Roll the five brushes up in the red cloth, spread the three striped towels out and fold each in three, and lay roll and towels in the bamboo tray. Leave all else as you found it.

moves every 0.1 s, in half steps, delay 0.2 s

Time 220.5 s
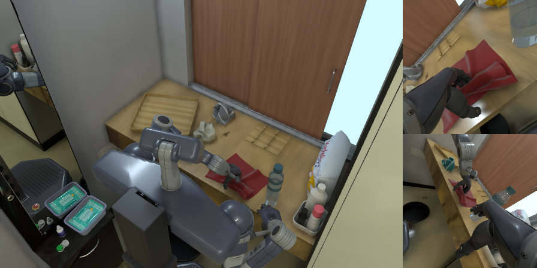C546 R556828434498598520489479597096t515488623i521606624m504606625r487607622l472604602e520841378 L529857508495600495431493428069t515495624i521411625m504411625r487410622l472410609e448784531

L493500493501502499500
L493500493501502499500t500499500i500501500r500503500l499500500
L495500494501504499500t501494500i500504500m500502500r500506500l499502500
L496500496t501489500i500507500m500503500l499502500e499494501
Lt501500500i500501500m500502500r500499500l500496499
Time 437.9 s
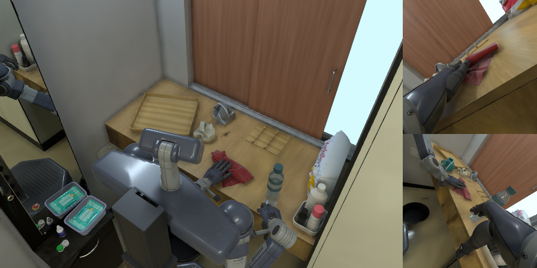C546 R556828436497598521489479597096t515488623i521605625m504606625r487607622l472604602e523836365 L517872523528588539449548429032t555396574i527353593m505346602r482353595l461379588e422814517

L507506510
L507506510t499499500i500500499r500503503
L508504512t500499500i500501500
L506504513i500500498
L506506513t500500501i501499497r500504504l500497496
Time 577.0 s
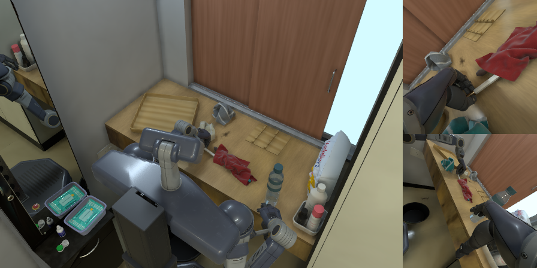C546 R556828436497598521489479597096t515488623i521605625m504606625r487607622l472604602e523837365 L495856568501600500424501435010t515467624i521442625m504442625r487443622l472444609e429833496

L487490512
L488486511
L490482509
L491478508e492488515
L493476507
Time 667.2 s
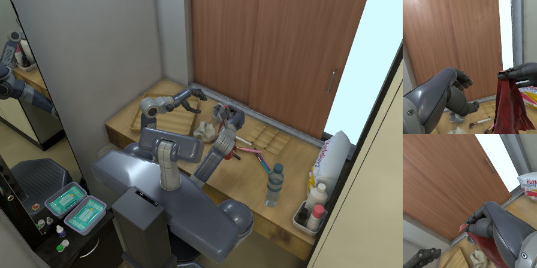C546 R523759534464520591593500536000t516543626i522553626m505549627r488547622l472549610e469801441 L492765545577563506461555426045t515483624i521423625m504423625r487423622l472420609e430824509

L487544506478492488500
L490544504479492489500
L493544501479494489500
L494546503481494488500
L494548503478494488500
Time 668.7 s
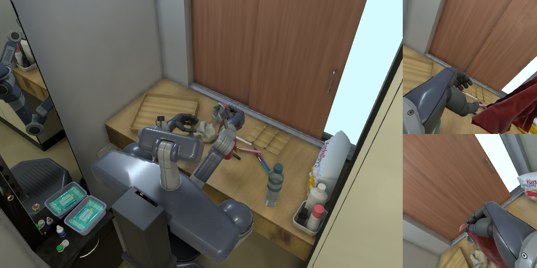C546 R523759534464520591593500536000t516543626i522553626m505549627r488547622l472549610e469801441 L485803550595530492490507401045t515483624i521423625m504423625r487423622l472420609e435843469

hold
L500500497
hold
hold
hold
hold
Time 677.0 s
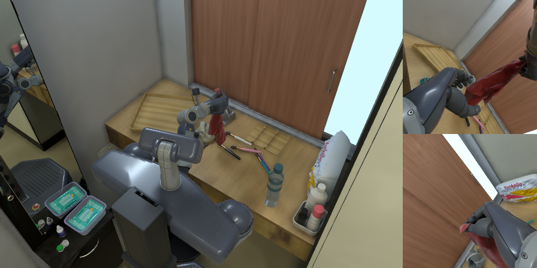C546 R516757558515521597599500485000t516543626i522553626m505549626r488547622l472549610e470790448 L493800527582517554555500417060t515491624i521416625m504416625r487415622l473414609e428833422

hold
hold
hold
hold
R500498497
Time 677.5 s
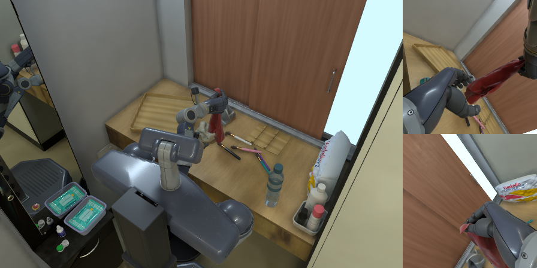C546 R516757558515521597599500485000t516543626i522553626m505549626r488547622l472549610e471790448 L493800527582517554555500417060t515491624i521416625m504416625r487415622l473414609e428833422

hold
R500498497
hold
hold
hold
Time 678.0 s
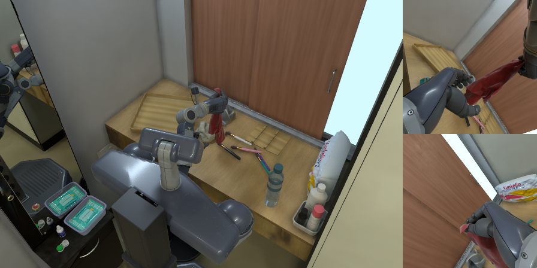C546 R515757558515521597599500485000t516543626i522553626m505549626r488547622l472549610e471790448 L493800527582517554555500417060t515491624i521416625m504416625r487415622l473414609e428833422

hold
hold
hold
hold
hold
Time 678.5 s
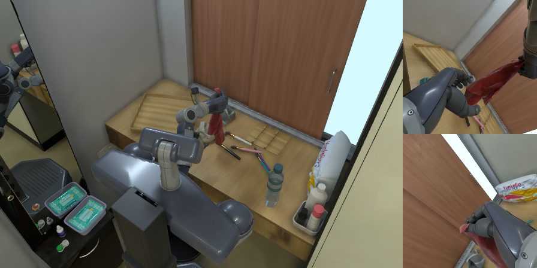C546 R515757558515521597599500485000t516543626i522553626m505549626r488547622l472549610e471790448 L493800527582517554555500417060t515491624i521416625m504416625r487415622l473414609e428833422

hold
hold
hold
hold
hold
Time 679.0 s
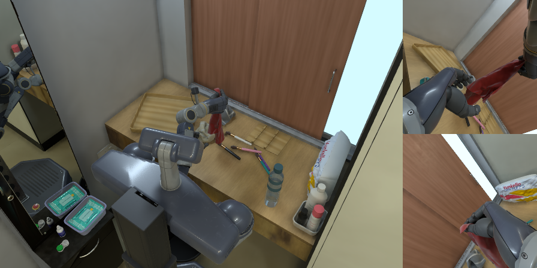C546 R515757558515521597599500485000t516543626i522553626m505549626r488547622l472549610e471790448 L493800527582517554555500417060t515491624i521416625m504416625r487415622l473414609e428833422

hold
hold
hold
hold
hold
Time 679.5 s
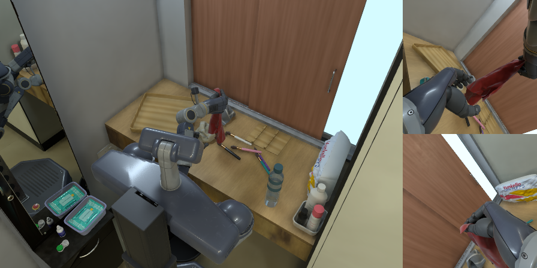C546 R515757558515521597599500485000t516543626i522553626m505549626r488547622l472549610e471790448 L493800527582517554555500417060t515491624i521416625m504416625r487415622l473414609e428833422

hold
hold
hold
hold
hold
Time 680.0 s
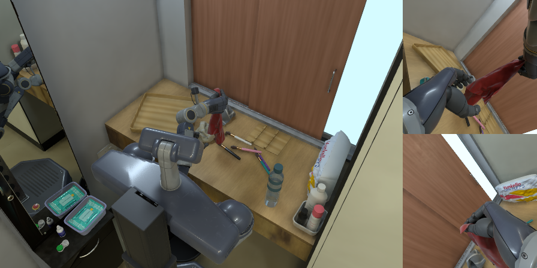C546 R515757558515521597599500485000t516543626i522553626m505549626r488547622l472549610e471790448 L493800527582517554555500417060t515491624i521416625m504416625r487415622l473414609e428833422

hold
hold
hold
hold
hold
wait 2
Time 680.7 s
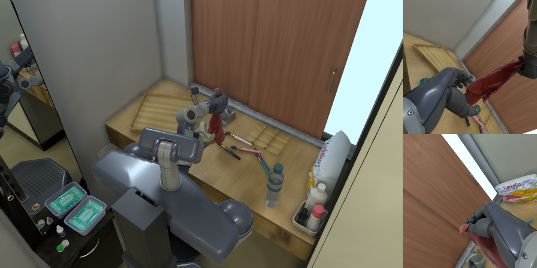C546 R515757558515521597599500485000t516543626i522553626m505549626r488547622l472549610e471790448 L493800527582517554555500417060t515491624i521416625m504416625r487415622l473414609e428833422

hold
hold
hold
hold
hold
hold
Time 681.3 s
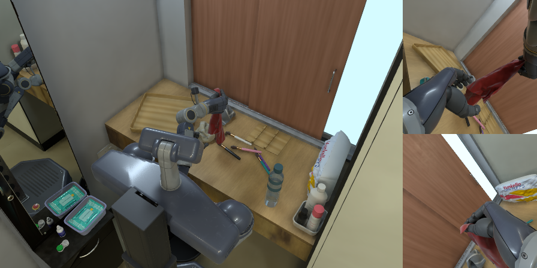C546 R515757558515521597599500485000t516543626i522553626m505549626r488547622l472549610e471790448 L493800527582517554555500417060t515491624i521416625m504416625r487415622l473414609e428833422

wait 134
Le488504511
Le478510523
Le476512527
Le477510529
Lt500496500i500503500m500503500r500502500l500502500e480510529
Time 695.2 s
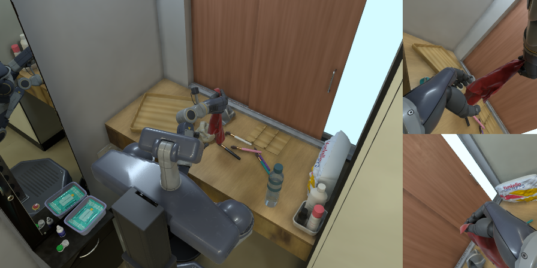C546 R515757558515521597599500485000t516543626i522553626m505549626r488547622l472549610e471790448 L493800527582517554555500416060t515491624i521416625m504416625r487415622l473414609e425835426

L515500502500496500500i500502500m500501500r500505500l500505500e495520551
L533500510500490500500t500489500i500505500m500502500
L542500516500488500500t500499500i500501500
L543500518500488500500t500492500i500505500m500503500
L542500516500488500500t500502500i500501500m500503500
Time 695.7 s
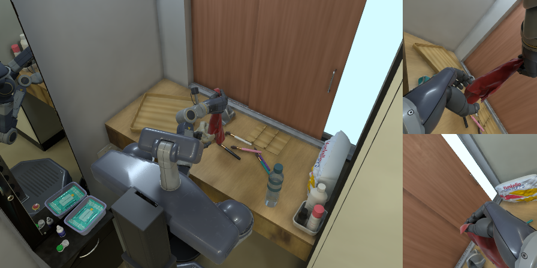C546 R515757558515521597599500485000t516543626i522553626m505549626r488547622l472549610e471790448 L499800529579517559560499420050t515483624i521420625m504418625r487420622l473419610e426841441

L538498515500488500500
L533500516
L528502516t500502500
L525502515
L522502515
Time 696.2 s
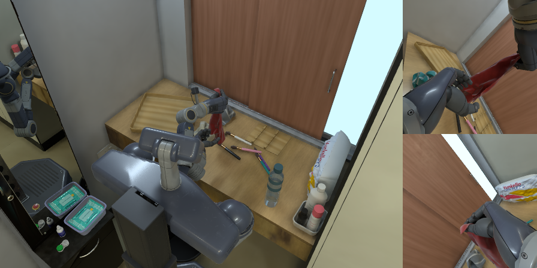C546 R515757558515521597599500485000t516543626i522553626m505549626r488547622l472549610e471790448 L508801535574516565566499425049t515485624i521421625m504420625r487420622l473419610e432843460

L522502515
L521504514
L519504515
L519504515
L514500509
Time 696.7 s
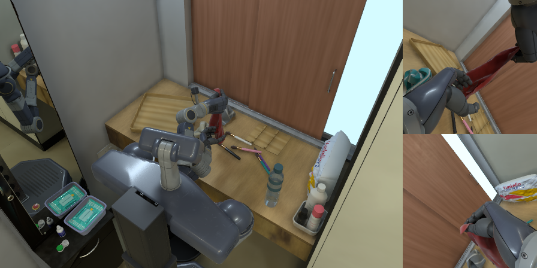C546 R515757558515521597599500485000t516543626i522553626m505549626r488547622l472549610e470790448 L514802540574517565566499425050t515485624i521421625m504420625r487420622l473419610e437843470

hold
hold
Lt500498500i500502500m500503500r500503500l500501500
Lt500495500i500505500m500505500r500505500l500503500
Lm500505500r500505500l500504500
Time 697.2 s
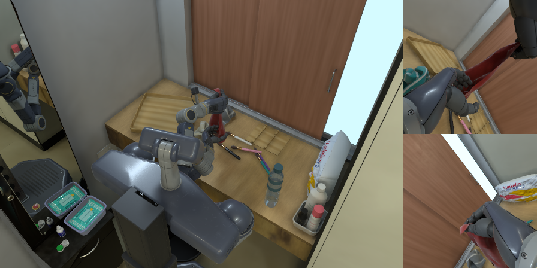C546 R515757558515521597599500485000t516543626i522553626m505549626r488547622l472549610e470790448 L516802542574517565566499425050t515485624i521421625m504421625r487420622l473419610e438842472

Lt500496500i500505500m500505500r500505500
Lt500496500i500505500m500505500r500506500l500504500
Lt500496500i500505500m500505500r500506500
Lt500496500i500505500m500505500r500506500l500504500
Lt500496500i500505500m500505500r500506500l500504500
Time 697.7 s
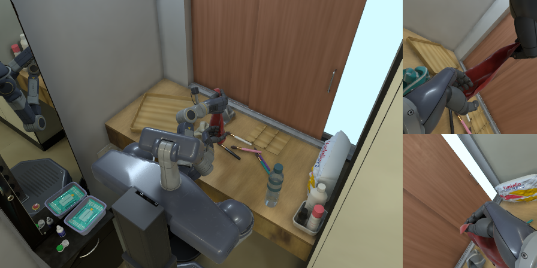C546 R515757558515521597599500485000t516543626i522553626m505549626r488547622l472549610e470790448 L516802542574517565566499425036t515479624i521428625m504429625r487428622l473424609e438842472

Lt500496500i500505500m500505500r500506500l500504500
Lt500496500i500505500m500505500r500506500l500504500
Lt500496500i500505500m500505500r500506500l500505500
Lt500495500i500505500m500505500r500506500l500505500
Lt500495500i500505500m500505500r500506500l500505500
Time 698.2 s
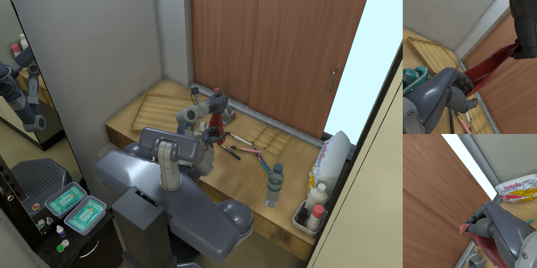C546 R515757558515521597599500485000t516543626i522553626m505549626r488547622l472549610e470790448 L516802542574517565566499425021t515473624i521437625m504437625r487438622l473431610e438842472

Lt500495500i500505500m500505500r500506500l500505500
Lt500495500i500505500m500505500r500506500l500506500
Lt499495500i500506500m500505500r500506499l500506500
Lt499495500i500506500m500506500r500506499l500506500
Lt500495500i500506500m500506500r500506500l500506500
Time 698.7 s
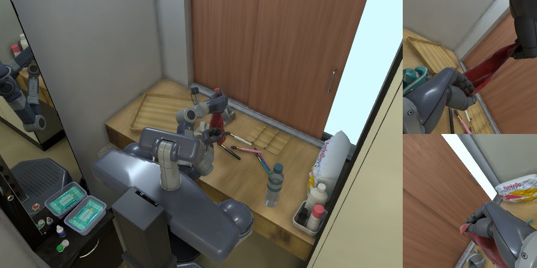C546 R515757558515521597599500485000t516543626i522553626m505549626r488547622l472549610e470790448 L516802542574517565566499425006t515466625i521444626m504445626r487447622l473439610e438842472

Lt500495500i500506499m500506500l500506500
Lt500495500i500506499m500505500l500506500
Lt500493500l500506500
Lt500492499m500503499
Lt501489497i499505499m500504498
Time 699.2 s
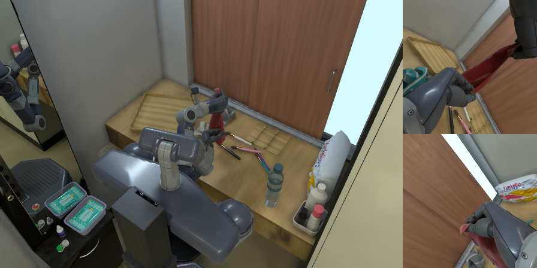C546 R515757558515521597599500485000t516543626i522553626m505549627r488547622l472549610e470790448 L516802542574517565566499425000t514462626i521451625m504451627r487453622l472448610e438842472

Lt502481493i499510496m501507496
Lt503474489i498514494m501509495
hold
hold
hold
hold
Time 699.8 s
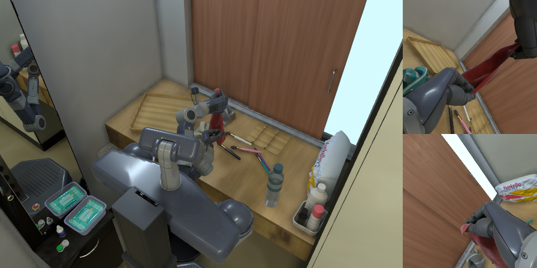C546 R515757558515521597599500485000t516543626i522553626m505549626r488547622l472549610e470790448 L516802542574517565566499425000t514460625i520450625m503451626r487453622l472451610e438842472

L500500497
hold
hold
hold
hold
hold
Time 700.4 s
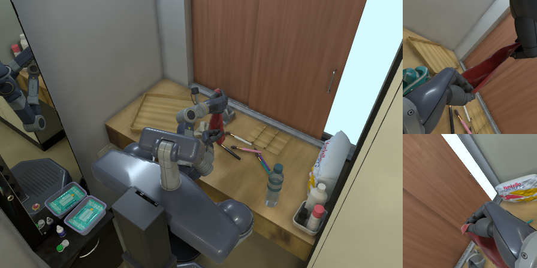C546 R515757558515521597599500485000t516543626i522553626m505549627r488547622l472549610e470790448 L516802541574517565566499425000t514460625i520450626m503451626r487453622l472451610e437842472

L501498499501498501500
L501498499
L501500499500500500500
L500500497
hold
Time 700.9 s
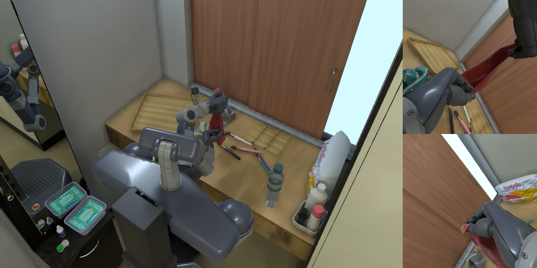C546 R515757558515521597599500485000t516543626i522553626m505549627r488547622l472549610e470790448 L516802542574517565566500425000t514460625i520449626m503451626r487453622l472451610e438842472

hold
hold
hold
hold
L500498497
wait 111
Le496498514
Le493496522
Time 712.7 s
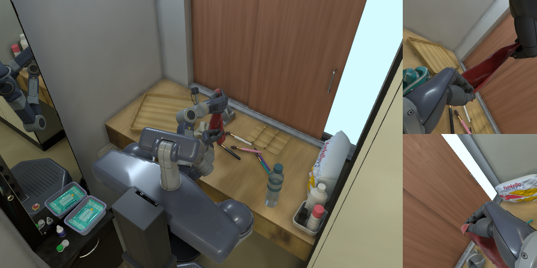C546 R515757558515521597599500485000t516543626i522553626m505549627r488547622l472549610e470790448 L516802542574517565566500425000t514460625i520449626m503452626r487453622l472451610e438842472

Le492494524
Le492494526
R502498496 L499498496e492494524
R506496492499498501500 L496494493500504503500e491498508
R509494486 L493490490500508506500
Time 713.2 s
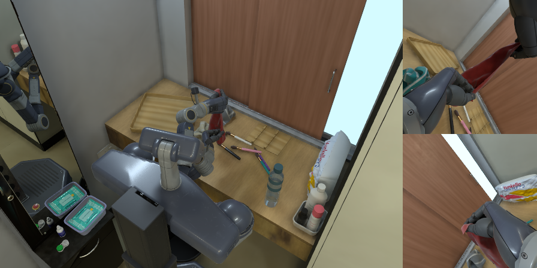C546 R515757558515521597599500485000t516543626i522553626m505549627r488547622l472549610e470790448 L516802542574517565566500425000t514460625i520449626m503452626r487453622l472451610e435841478

R511492485497498500500 L491490487500510506500
R513494485496496498500 L488488487498510504500
R515494484494496500500 L487488485498510504500
R514494482494496500500 L487486485498510507500
R515494481494496500500e489488494 L487486485500510508500
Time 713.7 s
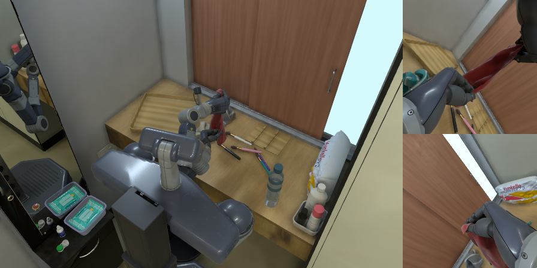C546 R518756555512524596599499487000t516543626i522553626m505549626r488547622l472549610e469789447 L513800539578521559560501420000t514460625i520449626m503452626r487453622l472451610e433842473

R517494480494496500500e488488492 L485486487501512507500
R518496478494496500500e492492494 L482484486500514506500
R518496478494496500500e492490494 L482484486498514507500
R520496477494494500500 L482484486498514507500
R520498474493494501500 L481484488500514508500
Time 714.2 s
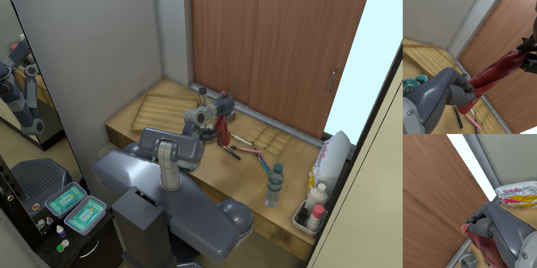C546 R522755551509530595600498491000t516543626i522553626m505549626r488547622l472549610e466787445 L509797535583526549550504414000t514460625i520449626m503452626r487453622l472451610e431843468

R521502473493496501500 L481482488500514508500
R520502471493494498500 L481482488500514508500
R520502468493494498500 L482482489498516510500
R521504467493494501500 L481484491498516510500e484492544
R521506467493494501500 L481484491498516510500
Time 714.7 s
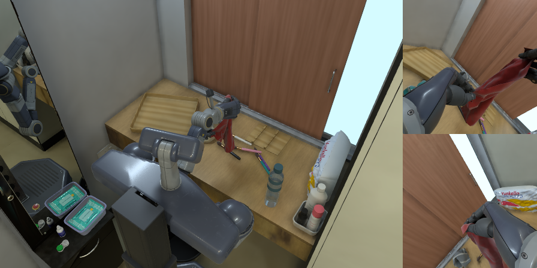C546 R527756545504535593600498497000t516543626i522553626m505549626r488547622l472549610e464785443 L505793533586533539539506408000t514460625i520449626m503452626r487453622l472451610e431843468

R520508466492494500500e489486491 L482482492498516510500
R517510463492494500500e488484489 L483482494500516508500
R519512461492496500500 L485482495498516510500
R518514460492496500500 L486482496498516510500
R516514461492494500500 L487482498498516510500
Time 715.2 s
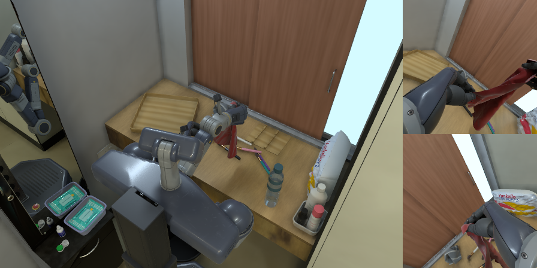C546 R533759535498543590600498503000t516543626i522553626m505549626r488547622l472549610e461781440 L499789530588542523522507403000t514460625i520449626m503452626r487453622l472451610e425838484

R515516460492494500500 L487484498498518510500
R513518458493494501500 L490484498498518510500
R511520458494494500500 L493484498498516510500
R509520459493494498500 L494484500500516508500
R506520459492494500500 L496486501498516507500
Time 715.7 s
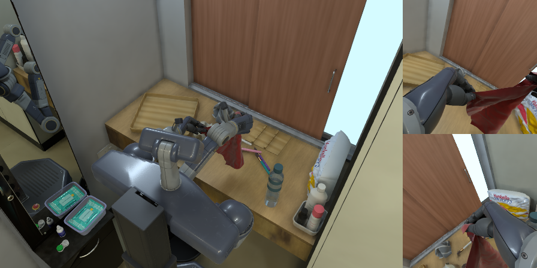C546 R536764524493549587600498509000t516543626i522553626m505549626r488547622l472549610e459781438 L496785530586550508505507400000t514460625i520449626m503452626r487453622l472451610e419831498

R505520461492494500500 L497486500497514508500
R505520461492494500500e493494490 L499488499498514510500
R503520462493494501500e493494490 L501488499500514508500
R502520463494496500500e495500488 L501490499500514508500
R500520465494496500500 L503492497498514507500e488478519
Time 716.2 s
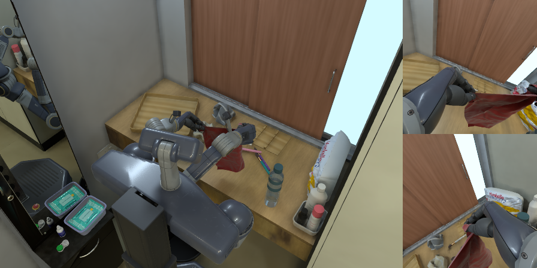C546 R537769515489555583599498514000t516543626i522553626m505549626r488547622l472549610e457781435 L495782530582557496492505400000t514460625i520449626m503452626r487453622l472451610e416825505

R500518467494496500500 L504492499498514507500
R499518469494496500500 L504494499500512506500
R497518470493494501500 L503494497500510506500
R499514472494496500500 L503494497500510506500
R498514474494496500500 L503496497500510506500
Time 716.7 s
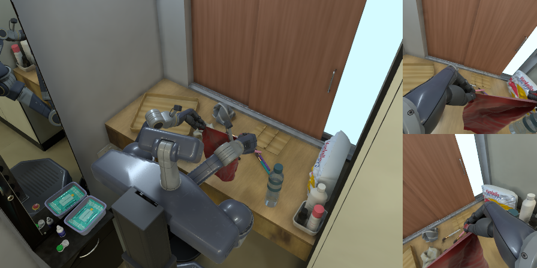C546 R537776505485560578598499519000t516543626i522553626m505549626r488547622l472549610e455782431 L495780530577562484478503403000t514460625i520449626m503452626r487453622l472451610e414818511

R498514474494496500500 L503498497500510506500
R498512477497496500500 L503498497500508506500
R499510482497498500500 L503498497498506504500
R502504487
hold
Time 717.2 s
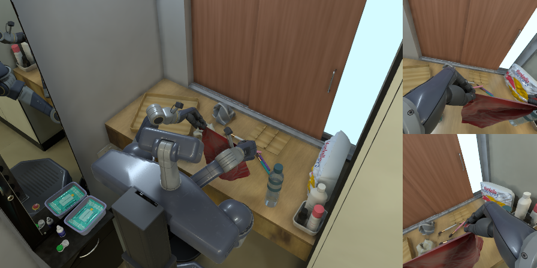C546 R536780500483564575597500522000t516543626i522553626m505549626r488547622l472549610e454784429 L496780529571566477469501405000t514460625i520449626m503452626r487453622l472451610e414815514

hold
hold
hold
hold
hold
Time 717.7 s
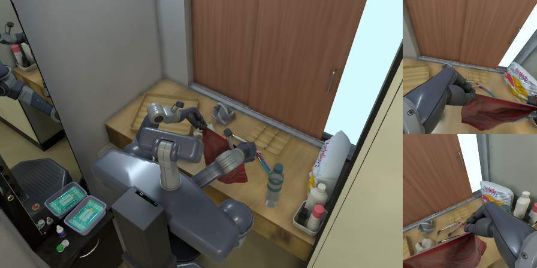C546 R536780499483564575597500522000t516543626i522553626m505549626r488547622l472549610e454784429 L496780529571566476468500405000t514460625i520449626m503452626r487453622l472451610e414815514

hold
hold
hold
hold
hold
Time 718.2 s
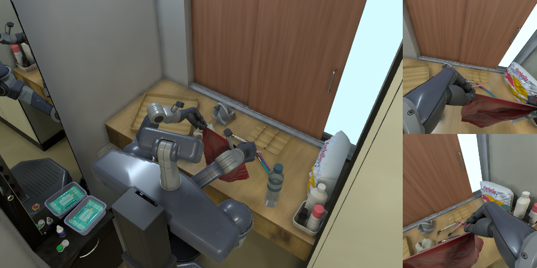C546 R536780499483564575597500522000t516543626i522553626m505549626r488547622l472549610e454783429 L496780529571566476468500405000t514460625i520449626m503452626r487453622l472451610e414815514

hold
hold
hold
hold
hold
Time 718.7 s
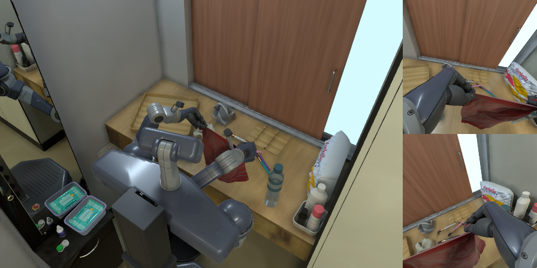C546 R536780499483564575597500522000t516543626i522553626m505549626r488547622l472549610e454783429 L496780529571566476468500405000t514460625i520449626m503452626r487453622l472451610e414815514

hold
hold
hold
hold
hold
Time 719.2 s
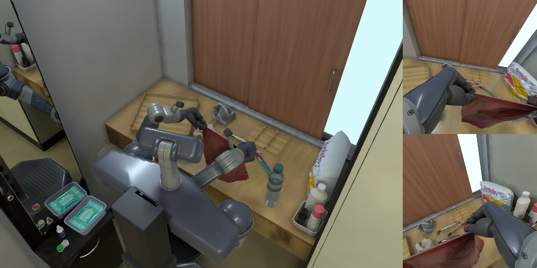C546 R536780499483564575597500522000t516543626i522553626m505549626r488547622l472549610e454783429 L496780529571566476468500405000t514460625i520449626m503452626r487453622l472451610e414815514

hold
hold
hold
hold
hold
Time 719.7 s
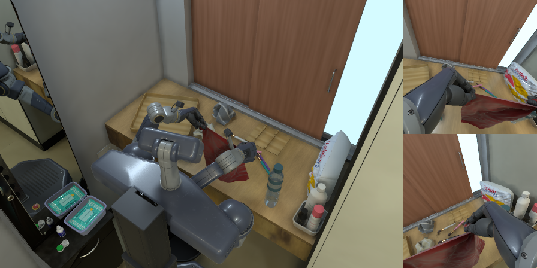C546 R536780499483564575597500522000t516543626i522553626m505549626r488547622l472549610e454783429 L496780529571566476468500405000t514460625i520449626m503452626r487453622l472451610e414815514

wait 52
Re507508507
Re518538516
Re534562526
Re542566529
Re547564528
Re550560525
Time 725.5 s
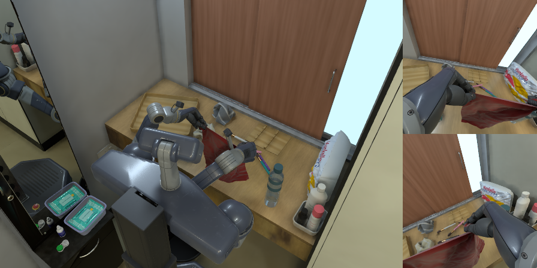C546 R536780499483564575598500522000t516543626i522553626m505549626r488547622l472549610e460795433 L496780529571566476468500405000t514460625i520449626m503452626r487453622l472451610e414815514

Re553554525 L499498499
R502500496e553552522
R491508487e542552502 L490502492
R477518478e523548474 L481508485
R469522472 L474510480
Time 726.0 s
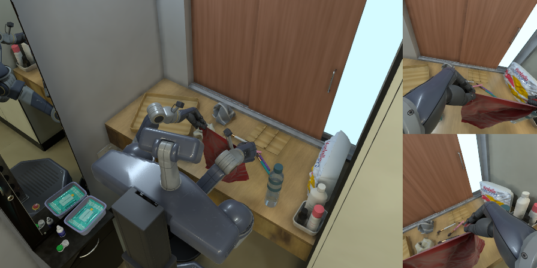C546 R536780499483564575598500522000t516543626i522553626m505549626r488547622l472549610e473810437 L496780529571566476468500405000t514460625i520449626m503452626r487453622l472451610e414815514

R468524470 L473508479
R468526470 L474510480
R470526470e515542451 L475510482
R473526473e532548455 L477512483
R473530473e546552456 L478516482
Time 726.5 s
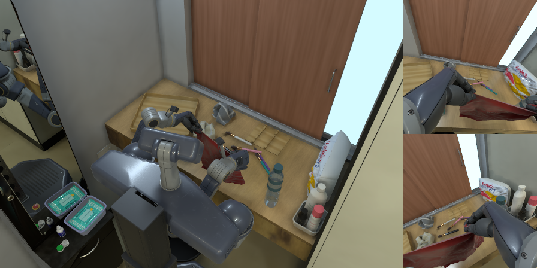C546 R527787492483564575597500522000t516543626i522553626m505549626r488547622l472549610e475822423 L490783525571566476468500405000t514460625i520449626m503452626r487453622l472451610e411820507

R476534473e556552455 L481522482
R480538475e565550455 L484528485
R487540480e572546457 L488532487
R491540481e574540457 L491534487
R495538486e573532461 L492532491
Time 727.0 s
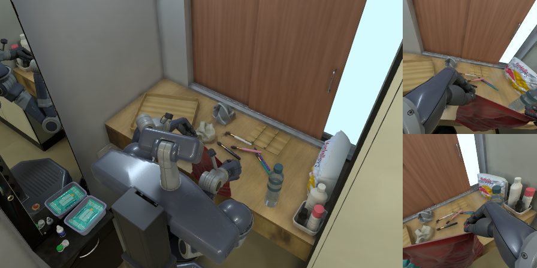C546 R520796486483564575598500522000t516543626i522553626m505549626r488547622l472549610e491836410 L485789520571566476468500405000t514460625i520449626m503452626r487453622l472451610e411828497

R496536490e568524468 L495530494
R500532494e561518472 L497528497
R503530497e554512476 L497524500
R506528500e543508480 L500522503
R510526505 L503522506
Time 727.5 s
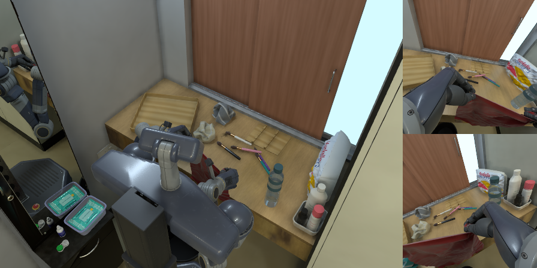C546 R519805484483564575597500522000t516543626i522553626m505549626r488547622l472549610e506842403 L484797519571566476468500405000t515460625i520449626m503452626r487453622l472451610e414835486

R516520515 L509518513
R523516525 L513512520
R527514532 L517512528
R529512535 L520512531
R531514534 L521516529
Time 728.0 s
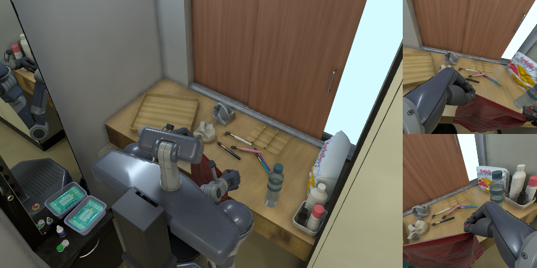C546 R522811489483564575597500522000t516543626i522553626m505549626r488547622l472549610e512843400 L486803522571566476468500405000t515460625i520449626m503452626r487453622l472451610e418838481

R528518531500500500500 L521520529
R527524530 L523524528
R526526528 L523528528
R524528527 L521530529
R524528527 L521530529e500500497
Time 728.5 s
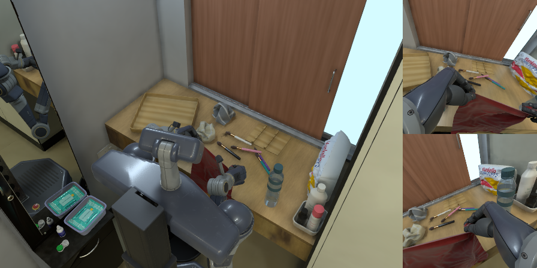C546 R529817499482564575597500523000t516543626i522553626m505549626r488547622l472549610e511843402 L493809531571567476468500405000t515460625i520449626m503452626r487453622l472451610e420839481

R523528525 L523532528
R521530524 L521534529
R522530521 L521534529
R522530521 L521534527
R520530522 L521534527
